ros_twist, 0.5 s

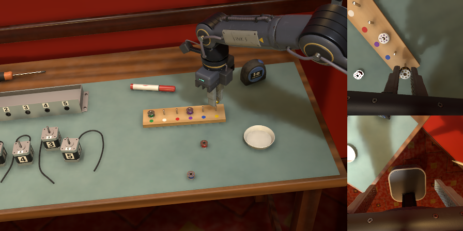R 446 -3 278, 0 0 -100, 0 -100 0, 110. L 651 253 60, 0 0 -100, 3 -100 0, 20. Camera 70 999 940, 50 -50 -70, -75 -65 -7

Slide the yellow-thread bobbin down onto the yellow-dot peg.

right_twist: {linear: {x: 0.000, y: 0.000, z: 0.000}, angular: {x: 0.00, y: 0.00, z: 0.00}}
right_gripper: {position: 0.110}
left_twist: {linear: {x: 0.001, y: -0.002, z: -0.012}, angular: {x: 0.00, y: 0.00, z: 0.00}}
left_gripper: {position: 0.017}
